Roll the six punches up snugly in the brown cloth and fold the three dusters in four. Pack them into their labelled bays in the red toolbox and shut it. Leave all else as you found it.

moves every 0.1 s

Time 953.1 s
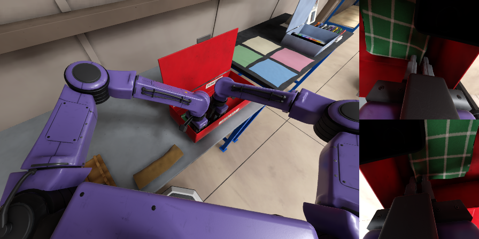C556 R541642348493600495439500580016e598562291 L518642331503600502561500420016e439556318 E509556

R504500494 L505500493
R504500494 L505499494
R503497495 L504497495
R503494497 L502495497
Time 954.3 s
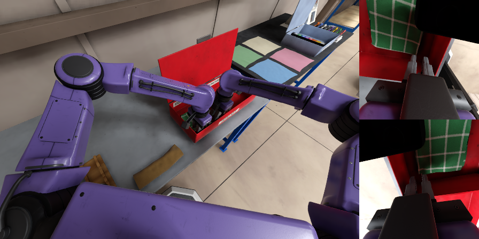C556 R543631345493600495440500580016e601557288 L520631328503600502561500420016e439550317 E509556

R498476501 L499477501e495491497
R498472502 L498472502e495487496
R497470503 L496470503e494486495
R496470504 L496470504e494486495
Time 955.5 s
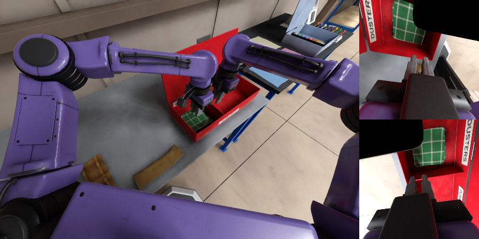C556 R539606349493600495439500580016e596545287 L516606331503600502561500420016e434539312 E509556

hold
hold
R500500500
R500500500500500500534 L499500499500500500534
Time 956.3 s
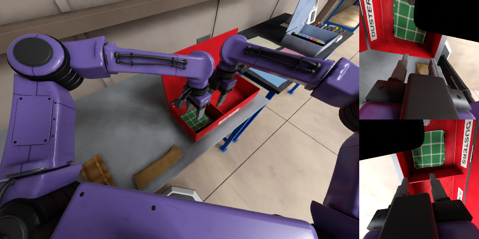C556 R537606348493600495440500580050e595545287 L514606331503600502560500420050e431538312 E509556

R474503492500503500500 L471503494500504500500e472503497
R468504490500504500500 L465504492500504500500e465505495
R464504489500505500500 L461505491500504500500e462507493
R462504488500505500500 L459505491500504500500e461505489
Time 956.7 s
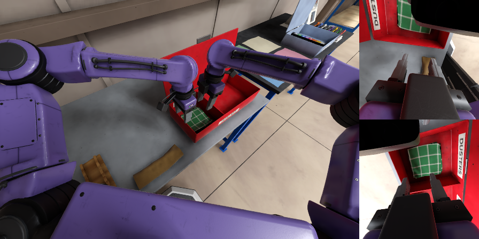C556 R525607344493600495444500583050e590543289 L501608328504600502556500417050e420540310 E509556

R463505488500504500500 L459505491500504501500e461507488
R463505488500504501500 L459505491499505501500
R464505488500504501500 L460505492499505501500
R465504489500504500500e479499506 L461504492500504501500
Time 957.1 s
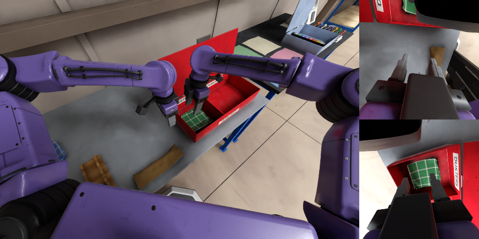C556 R511609340493600495449500586050e582542292 L486609325504600502551500414050e405543305 E509556

R469504490500504500500 L466504493500503501500
R475503492 L472503493500503501500
R483502494500502501500 L481502496
R490501497 L488501497
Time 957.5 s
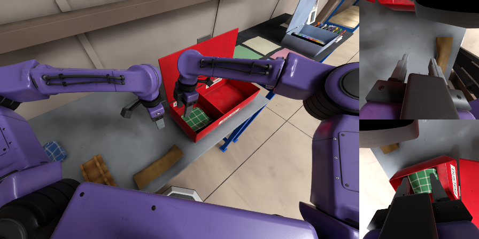C556 R503610337492600496452500588050e576541294 L476610323503600502548500412050e395545299 E509556

R495501499 L495501499
L498501500499500500500
hold
L500500500
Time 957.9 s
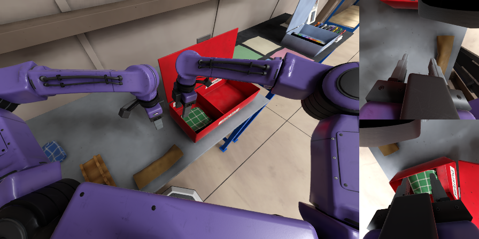C556 R501611337492600496452500588050e575541294 L475611322503600501548500412050e393546298 E509556

hold
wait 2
B500500502
B500500507
B500500515
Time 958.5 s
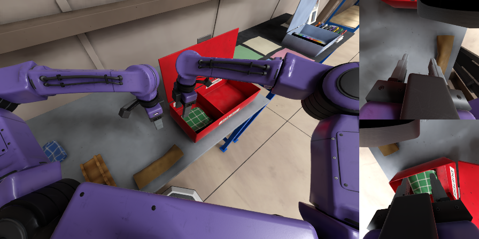C556 R501611337492600496452500588050e575541294 L475611322503600501548500412050e393546298 E509556

B500500524
B500500532
B500500540
L499500500 B500500547
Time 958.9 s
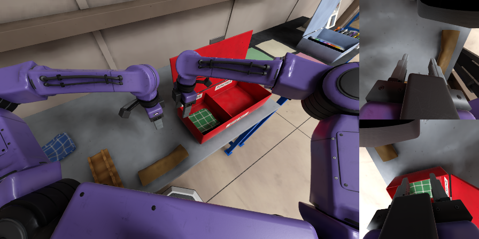C556 R501611337492600496452500588050e574541295 L475611322503600501548500412050e392546296 E509556

R499499499 B500500554
B500500560
L499500499 B500500566
R499500500 B500500571
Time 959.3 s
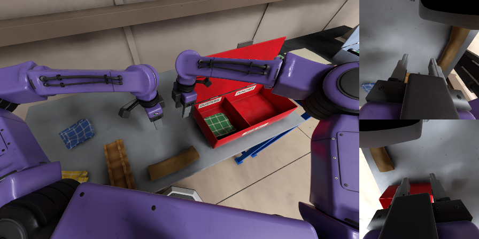C556 R501610337492600496452500588050e575541294 L475611322503600501548500412050e393546298 E509556

B500500575
L499499500 B500500579
B500500582
B500500584
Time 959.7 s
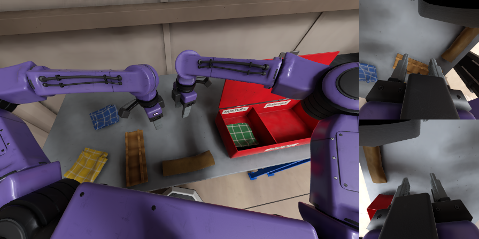C556 R501610337492600495452500588050e572541296 L475611322503600501548500412050e391546294 E509556

B500500586
B500500587
B500500587
L500500499 B500500586
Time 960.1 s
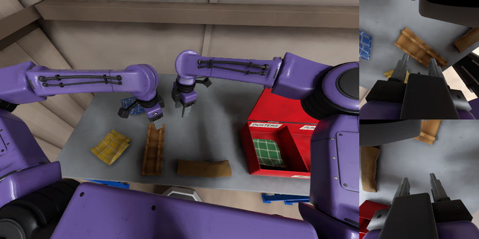C556 R501610337492600495452500588050e575541294 L475610322503600501548500412050e393546297 E509556

B500500584
B500500582
B500500579
B500500575
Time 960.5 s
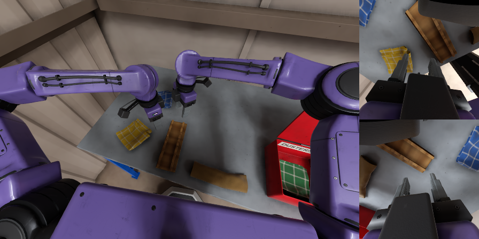C556 R501610337492600495452500588050e575541294 L475611322503600501548500412050e393546297 E509556

B500500570
B500500564
L501500500 B500500558
B500500552
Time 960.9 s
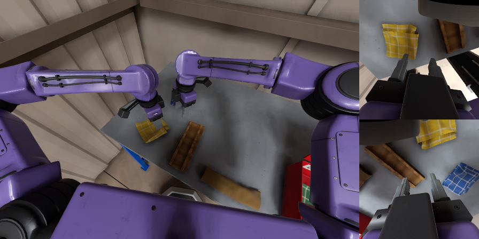C556 R501610337492600496452500588050e575541294 L475611322503600501548500412050e393546297 E509556

B500500545
B500500538
R501500500 B500500530
L502499500 B500500522
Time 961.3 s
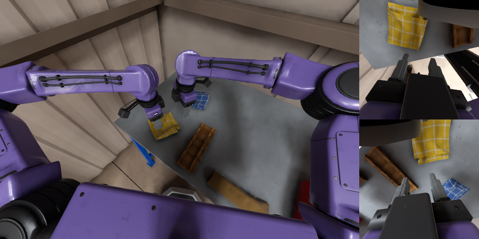C556 R501610337492600496452500588050e575541294 L475611322503600501548500412050e393546298 E509556

B500500513
R502500499 B500500506
L501500500
hold
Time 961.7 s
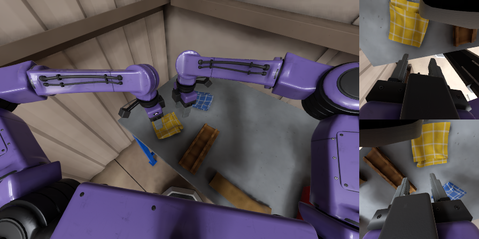C556 R502610337492600496452500588050e575541294 L475610322503600501548500412050e394546298 E509556

R500500500
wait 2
R500503499500500500493 L500503500500500500493
R500506499500501500500 L500506500500501500500
R499513498 L499513500500502500495
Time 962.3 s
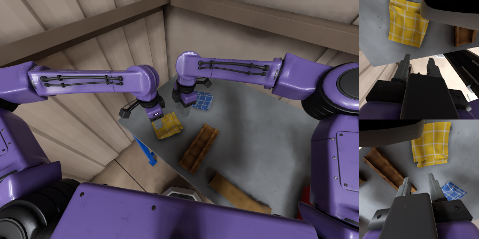C556 R502611337492600496452500588043e575542294 L475611322503600501548500412043e394546298 E509556

R498519498500502500500 L498519500500502500500
R497525497500503500500 L498525500500503500500
R497528497500504500500 L498529500500503500500
R498531496500503500497 L498531500500503500500e498516505
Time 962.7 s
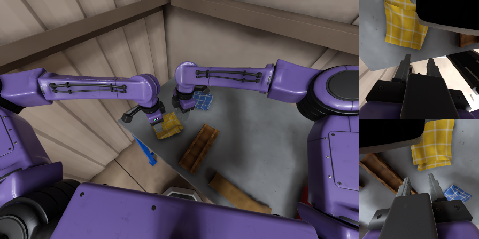C556 R501620336492600496455500589043e574544295 L475620323503600501545500410042e394549299 E509556

R498532496500503500500 L498531500500503500500
R498531496501503500500e497515506 L498531500501503500500
R497531496501503500500 L498531500501504500500
R498531497500503500500 L498531500
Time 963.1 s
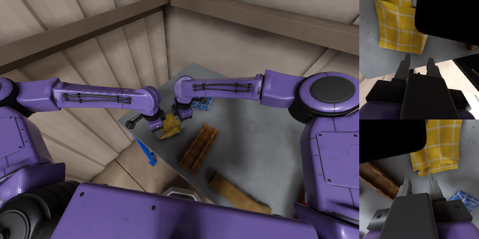C556 R500631334492600496459500591040e573549297 L474631323503600501541500409042e394555301 E509556

R498530498500502500500 L498530500500502500500
R499525499 L498525500500501500500
R499518499 L500519500
R500514499 L500513500e500509502
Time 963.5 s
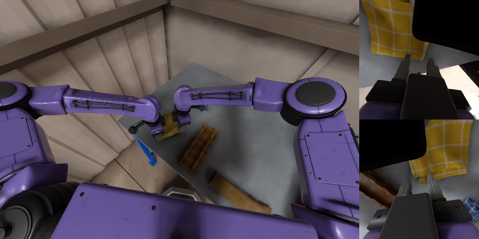C556 R499641334492600496460500592040e571553298 L473641322503600501539500408042e395559303 E509556

R500511499 L500511500
R500510500 L500510500
R500509500e502508501 L500510500
R501508500500501500500 L500507499
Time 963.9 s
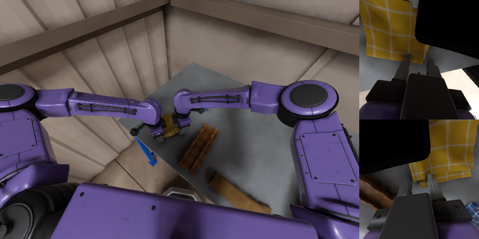C556 R499645334492600496460500592040e571556299 L473645323503600501539500408042e395562304 E509556

R501505500 L500505500
R500503501 L500503500
R500503500 L500503500
R500503500 L500503500
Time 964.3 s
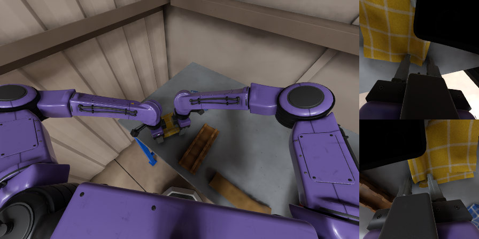C556 R499647334492600497461500592040e571557300 L473647323503600501539500408042e395562304 E509556

hold
R500502500
L500501500
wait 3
L500501500
hold
L500502500
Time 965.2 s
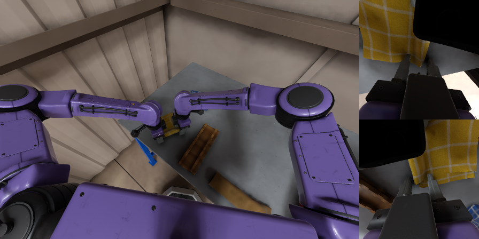C556 R499647334492600497461500592040e571557300 L473648323503600502539500408042e395562304 E509556

hold
hold
R500502499500500500497 L500501500500500500497
hold
R500502500499500500497 L500501500499500500497
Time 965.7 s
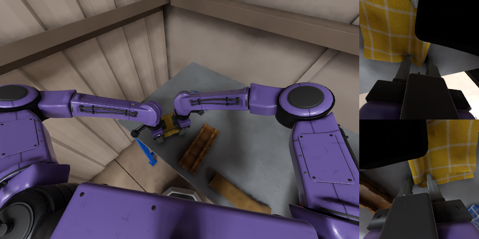C556 R499647334492600497461499592037e571557300 L473648323503600502539501408039e395562304 E509556

hold
R501502500499500500497 L501501499499500500497
hold
R501502499500500500497 L500501500500500500497
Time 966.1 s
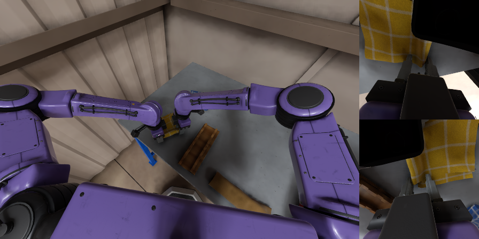C556 R499647334492600497461500592029e571557300 L473648323503600501539500408031e396562304 E509556

L500501500
R500502499500500500497 L500501500500500500497
hold
R500502500499500499497 L500501500499500500497
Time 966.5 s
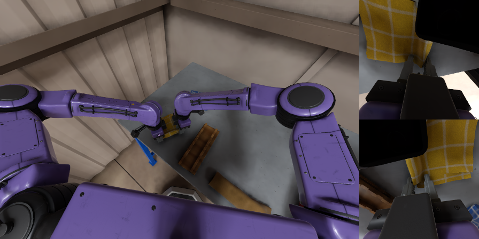C556 R499647334491600497461499592024e571557300 L473648323503600502539501408025e395562304 E509556

hold
R500502500499500500497 L500501500500500500497
hold
R501502499500500500497 L500501500500500500497
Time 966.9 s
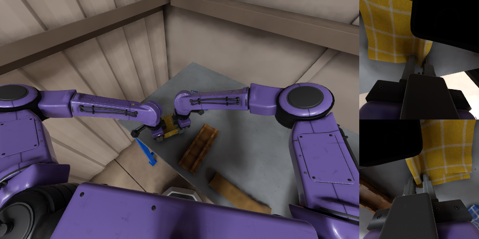C556 R499647334492600497461500592019e571557300 L473648323503600502539501408020e395562304 E509556

hold
R501502499500500500497 L500501500499500500497
hold
R500502500499500500497 L501501500500500500497
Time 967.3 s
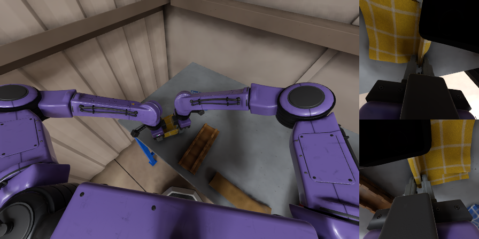C556 R499647334491600497461499592015e571557300 L473648323503600501539500408015e395562304 E509556

hold
R500502500499500499497 L500502500500500500497
hold
R500502500500500500497 L500501500499500500497
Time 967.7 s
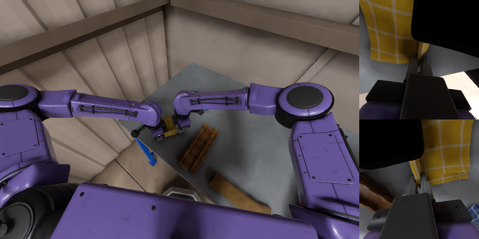C556 R499647334492600496461500592013e571557300 L473648323503600502539500408009e395562305 E509556

L500501500
R501502500500500500497 L500501500500500500497
hold
R501502501500500500497
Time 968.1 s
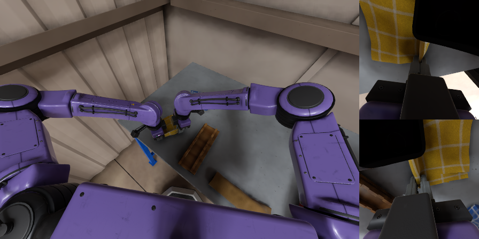C556 R499647334492600497461500592012e571557300 L473648323503600502539500408006e395562304 E509556

hold
hold
R500502500500500500494 L500501501499500500490
R500502500500500499494
R500502501500500499495
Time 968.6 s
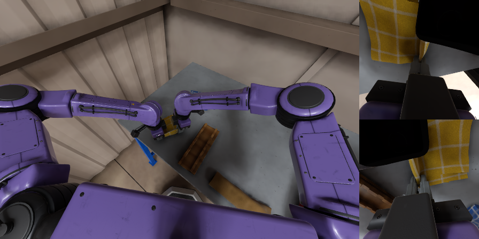C556 R499647334491600497461499592011e571557300 L473648323503600501539500408005e395562305 E509556

R501502501500500500495
R501502501500500500495
hold
hold
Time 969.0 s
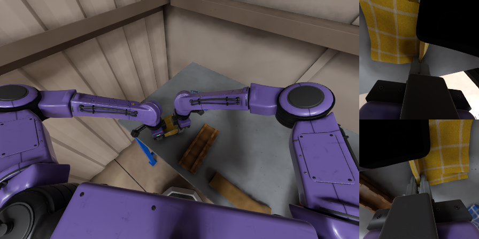C556 R499647334492600497461500592011e571557300 L473648323503600501539500408005e395562304 E509556

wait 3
R500501501 L500500500
R500500500 L500499500
L500498501
R501499500 L500498501
L500498500
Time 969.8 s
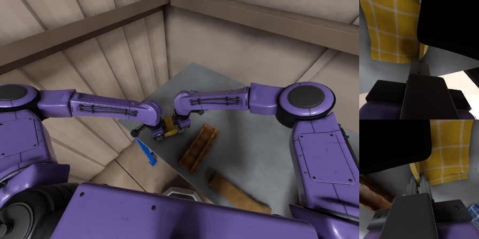C556 R499647333492600497461500592010e571557299 L473647323503600501539500408004e395562304 E509556

R500498501 L500498500
L500497500
R500498500
L500498500
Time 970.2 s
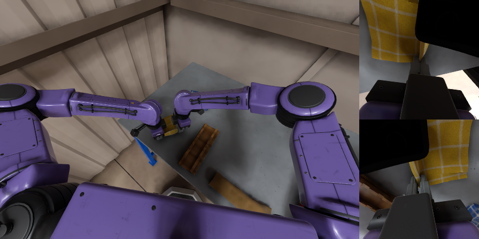C556 R499646334492600497461500592010e571556299 L473646323503600501539500408004e395561304 E509556

hold
R500499500
hold
hold
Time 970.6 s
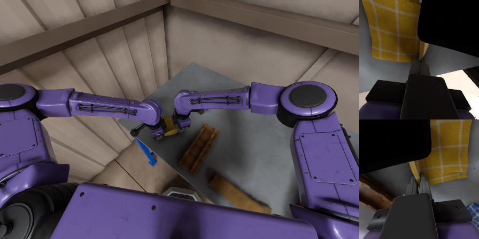C556 R499646334492600497461500592010e571556299 L473646323503600501539500408004e395561304 E509556

hold
L500499500
R500499500 L500498500
R500498500 L500497500
R500496501 L500496500
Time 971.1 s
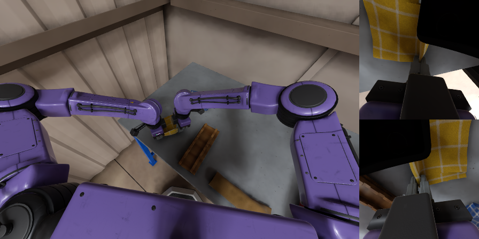C556 R499645334492600497461500592010e571556299 L473645323503600501539500408004e395561304 E509556

R500494501 L499495500
R500493501 L499493501
R500492500 L500493501
R500492500 L500492501
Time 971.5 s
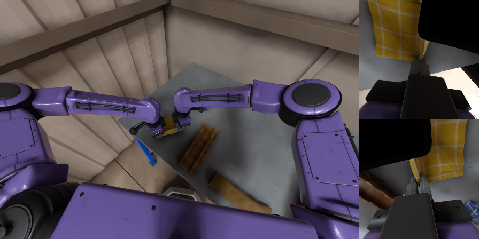C556 R499643334492600497461500592010e571555299 L473643323503600501539500408004e395560303 E509556

R500492501 L500492500
R499492501 L500492500e497501498
R499492501 L500492500e497499498
R499493501 L499493501e497499498
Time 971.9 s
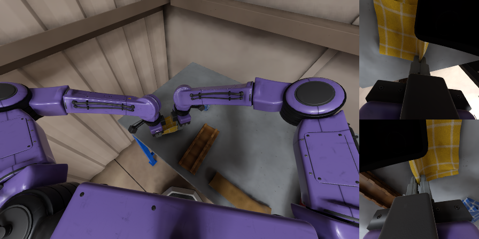C556 R499640334492600497461500592010e571553299 L473640323503600501539500408004e394560303 E509556

R500494500 L500493501
R500495500 L500495501
R500496500 L500496500
hold
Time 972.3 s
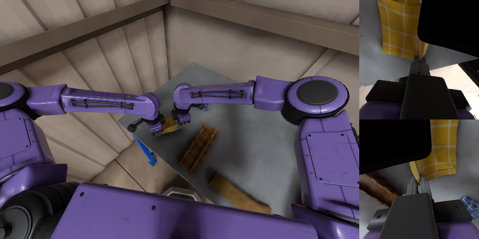C556 R499638334492600497461500592010e571552298 L473638323503600501539500408004e394559302 E509556

hold
hold
R500499500 L500499501
R500497501 L500498501
R500495501 L500495501
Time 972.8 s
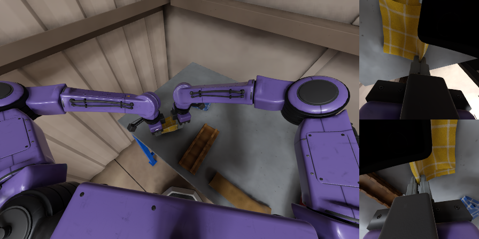C556 R499638335492600497461500592010e571552298 L473638324503600501539500408004e394558302 E509556

R500494502 L499494501
R499492503 L499491502
R499490504e500500500 L499490503
R498488504 L498489505
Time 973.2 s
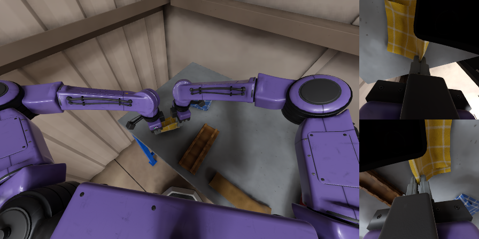C556 R498634336492600497461500592010e571551298 L473634325503600501539500408004e393557301 E509556

R498488504 L498489505
R498488505 L498488505
R497489505 L498488505
R497489506 L497488506
